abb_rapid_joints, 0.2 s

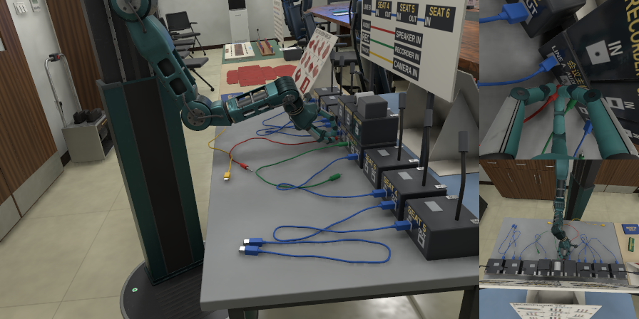R joints -60 14 92 35 -84 46, 283 490 41, 35 66 -66, 92 -11 38, 7, tips 0 -14 152, 5 3 148, -13 8 152. Torso joints 648. Base. Camera 1131 -271 508, -81 40 -43, 49 87 -10
MoveAbsJ [-60.3,14.4,92.1,34.8,-83.6,46.1], vmax, fine, tool0;
g_MoveTo 7.3;
Set_thumb [0.0,-14.4,151.5];
Set_index [5.3,3.0,148.4];
Set_middle [-13.3,7.7,151.8];
Set_torso [647.6];
Set_base [0.0,0.0,0.0];

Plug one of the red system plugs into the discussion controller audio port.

MoveAbsJ [-60.3,14.4,92.0,34.8,-83.5,46.0], vmax, fine, tool0;
g_MoveTo 10.5;
Set_thumb [0.0,-14.8,151.5];
Set_index [8.3,5.0,149.4];
Set_middle [-14.3,8.7,151.8];
Set_base [0.1,0.0,0.0];
